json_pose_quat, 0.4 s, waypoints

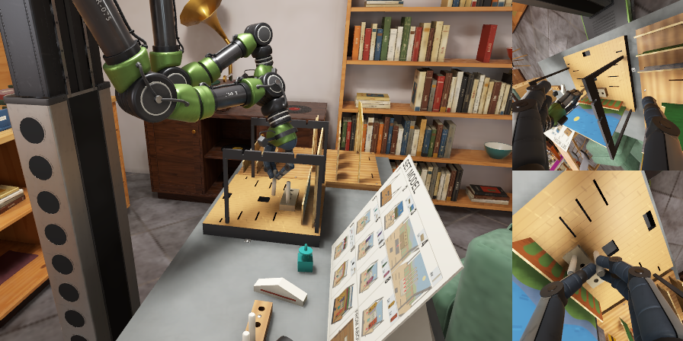R 409 148 115, -13 8 -99, -86 49 15, 0, tips 0 -10 146, 12 6 147, -12 8 147. L 318 379 249, 0 -56 -83, 36 77 -53, 126, tips 0 75 146, 12 -74 147, -12 -75 147. Base. Camera 564 -845 529, -19 91 -38, 98 21 0
{"right": {"position": [0.409, 0.148, 0.115], "rotation": [0.039, 0.500, -0.862, -0.066], "gripper": 0.000, "thumb": [0.000, -0.010, 0.146], "index": [0.012, 0.006, 0.147], "middle": [-0.012, 0.008, 0.147]}, "left": {"position": [0.318, 0.379, 0.249], "rotation": [0.052, 0.174, 0.940, -0.289], "gripper": 0.126, "thumb": [0.000, 0.075, 0.146], "index": [0.012, -0.074, 0.147], "middle": [-0.012, -0.075, 0.147]}, "base": [0.000, 0.000, 0.000]}

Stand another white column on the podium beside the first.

{"right": {"position": [0.415, 0.152, 0.117], "rotation": [0.037, 0.500, -0.863, -0.067], "thumb": [0.000, -0.006, 0.144], "index": [0.012, 0.003, 0.145], "middle": [-0.012, 0.005, 0.146]}, "left": {"middle": [-0.012, -0.074, 0.147]}}
